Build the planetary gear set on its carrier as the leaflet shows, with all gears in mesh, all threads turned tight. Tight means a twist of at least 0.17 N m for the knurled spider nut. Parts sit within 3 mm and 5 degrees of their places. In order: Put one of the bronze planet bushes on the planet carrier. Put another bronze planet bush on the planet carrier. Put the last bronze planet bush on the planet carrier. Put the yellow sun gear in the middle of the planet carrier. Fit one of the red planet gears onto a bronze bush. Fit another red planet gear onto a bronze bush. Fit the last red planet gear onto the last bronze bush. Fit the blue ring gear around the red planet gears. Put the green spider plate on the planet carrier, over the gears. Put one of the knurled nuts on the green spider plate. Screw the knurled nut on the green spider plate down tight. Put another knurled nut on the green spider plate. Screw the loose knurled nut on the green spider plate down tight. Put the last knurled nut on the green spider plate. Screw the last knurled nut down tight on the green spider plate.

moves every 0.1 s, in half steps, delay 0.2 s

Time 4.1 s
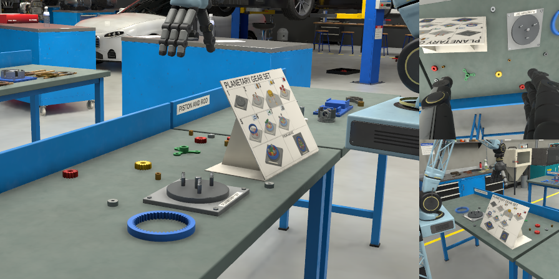C513 R489533688500600500443500418152t500408676i530590678m500590678r470590678e591420654

hold
Ri500503499r500503499
Ri500513494r500513494
Ri500520490r500520490
Ri500528483r500528483
Ri500522485r500522485
Ri500511491r500511491
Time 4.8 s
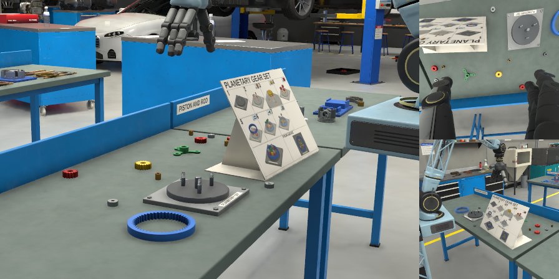C513 R489533688500600500443500418152t500408676i530606671m500590678r470606671e591420654

Ri500505495r500505495
Ri500504497r500504497
hold
R501506511t500504500m500497500
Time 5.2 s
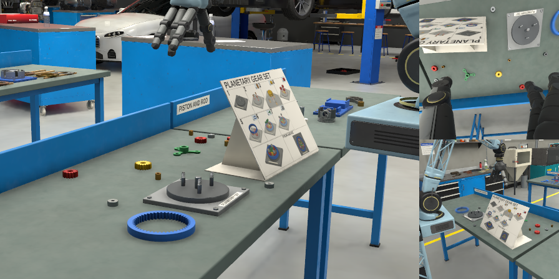C513 R489533688500600500443500418152t500407676i530622659m500590678r470622659e591420654

R500516527t500507500m500493500
R499526546t500510500m500490500
R498532557t500510500m500490500
R499536564t500510499m500490499
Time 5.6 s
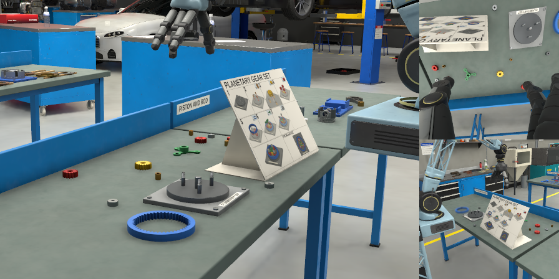C513 R489535691500600500443500418149t500413676i530625657m500585679r470625657e590421655

R500536565t500508499m500490499
R500538565t500507500m500490500
R500538565t500506500m500490500
R499538564t500507500m500489500
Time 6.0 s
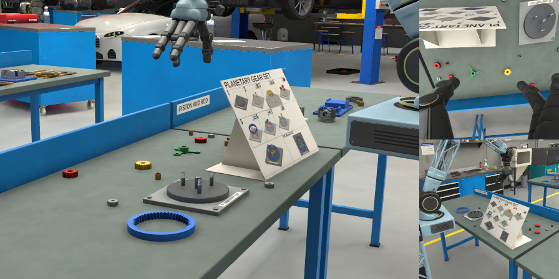C513 R489543705500600499443500418124t500424676i530625657m500571678r470625657e586425662

R499536564t500507500m500488500
R499536564t500508499m500488500
R499536564t500508499m500488500
R500536565t500509500m500489500
